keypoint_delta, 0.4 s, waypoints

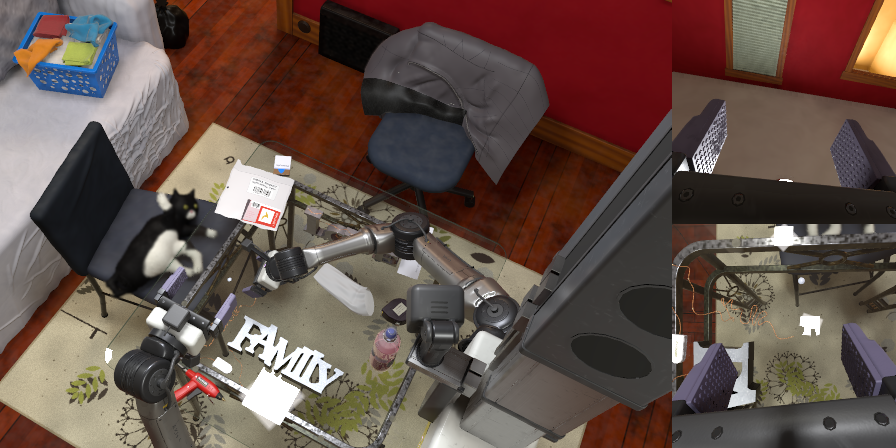R -129 1569 749, -55 82 18, 30 0 95, 94. L -172 1014 454, 46 0 89, -89 0 46, 94. Base. Camera 2482, 5 86 51, 100 -6 0

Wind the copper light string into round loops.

R491504495515505551515511468 B500500500
